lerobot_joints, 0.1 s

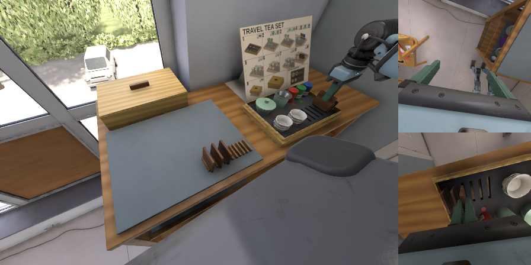R joints 117 97 -83 81 -91 95 -13, 344 -700 95, -1 -1 -100, 6 100 -1, 5. L joints 9 126 37 101 125 -94 30, 445 380 293, 0 0 -100, 0 -100 0, 110. Torso joints 365. Base. Head -30 51. Camera 195 -38 441, 55 -32 -78, -50 -87 0
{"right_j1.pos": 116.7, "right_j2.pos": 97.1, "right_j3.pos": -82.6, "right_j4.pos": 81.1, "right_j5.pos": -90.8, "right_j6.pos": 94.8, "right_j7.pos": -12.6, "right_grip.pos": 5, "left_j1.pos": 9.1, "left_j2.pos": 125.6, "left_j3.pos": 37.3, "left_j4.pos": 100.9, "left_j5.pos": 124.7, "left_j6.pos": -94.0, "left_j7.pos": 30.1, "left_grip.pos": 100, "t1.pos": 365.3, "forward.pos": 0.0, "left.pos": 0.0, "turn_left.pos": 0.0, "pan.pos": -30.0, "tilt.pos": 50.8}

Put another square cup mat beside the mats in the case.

{"right_j1.pos": 116.3, "right_j2.pos": 97.0, "right_j3.pos": -83.0, "right_j4.pos": 81.1, "right_j5.pos": -90.6, "right_j6.pos": 94.0, "right_j7.pos": -12.7, "right_grip.pos": 0, "left_j1.pos": 9.1, "left_j2.pos": 125.6, "left_j3.pos": 37.3, "left_j4.pos": 100.9, "left_j5.pos": 124.7, "left_j6.pos": -94.0, "left_j7.pos": 30.1, "left_grip.pos": 100, "t1.pos": 365.3, "forward.pos": 0.0, "left.pos": -0.2, "turn_left.pos": 0.0, "pan.pos": -29.9, "tilt.pos": 50.8}
